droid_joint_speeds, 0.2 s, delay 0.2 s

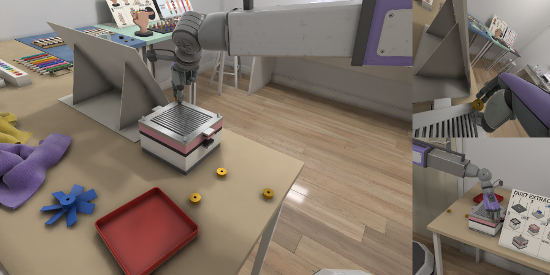R joints -4 80 191 -32 -59 63, 797 -27 879, 0 1 -100, 68 -73 -1, 24, tips 16 27 121, 23 67 122, 5 65 122, -8 28 67, -17 30 58. Torso joints 695. Base. Camera 391 517 1216, 40 -71 -58, -85 -52 5

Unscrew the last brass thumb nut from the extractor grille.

[0.00, 0.01, 0.012, 0.01, -0.07, 0.06, 0.69, -0.007, 0.001, -0.001, 0.005, 0.007, 0.002, 0.002, 0.006, 0.000, -0.005, 0.002, 0.019, -0.004, 0.005, 0.026, 0.000, 0.000, 0.000, 0.00]
